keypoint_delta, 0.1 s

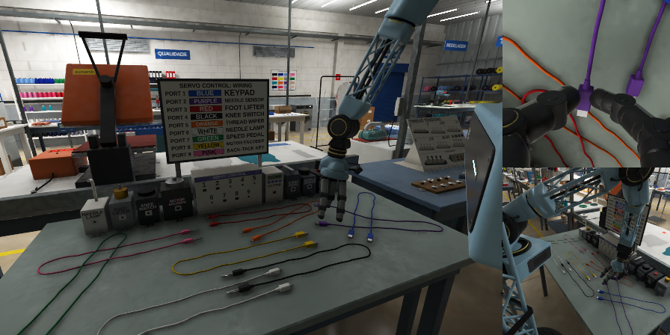R 262 390 812, -15 99 2, -6 1 -100, 9, tips 0 -18 175, 30 99 175, 0 13 177, -30 99 175. Camera 451, 0 30 95, 100 1 0

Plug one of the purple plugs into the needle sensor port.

R505479520504500499496500517t500527487i500497501m500462478r500497501
